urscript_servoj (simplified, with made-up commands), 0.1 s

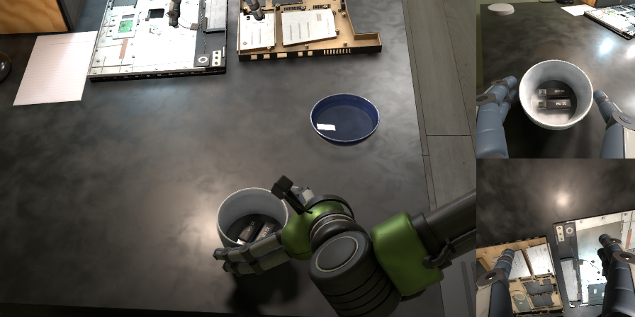R joints 0 39 36 0 -116 0, 600 -220 119, 0 0 -100, 100 0 0, 126, tips 0 -75 146, 12 74 147, -12 74 147. L joints 18 -2 66 65 -82 -1, 503 167 43, 71 -41 -57, -51 -86 0, 118, tips 0 68 146, 12 -67 147, -12 -67 147. Torso joints 740. Camera 414 640 720, 14 -65 -74, -99 -10 -10
right: servoj([-0.0006, 0.6840, 0.6369, 0.0003, -2.0186, 0.0008])
right: rq_move(0)
right: set_thumb([0.000, -0.075, 0.146])
right: set_index([0.012, 0.074, 0.147])
right: set_middle([-0.012, 0.074, 0.147])
left: servoj([0.3209, -0.0392, 1.1560, 1.1286, -1.4376, -0.0254])
left: rq_move(16)
left: set_thumb([0.000, 0.068, 0.146])
left: set_index([0.012, -0.067, 0.147])
left: set_middle([-0.012, -0.067, 0.147])
set_torso([0.740])

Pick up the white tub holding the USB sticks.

right: servoj([-0.0004, 0.6832, 0.6380, 0.0004, -2.0191, 0.0006])
left: servoj([0.3128, -0.0267, 1.1294, 1.1321, -1.4247, -0.0347])
left: rq_move(29)
left: set_thumb([0.000, 0.062, 0.147])
left: set_index([0.012, -0.063, 0.148])
left: set_middle([-0.012, -0.063, 0.148])
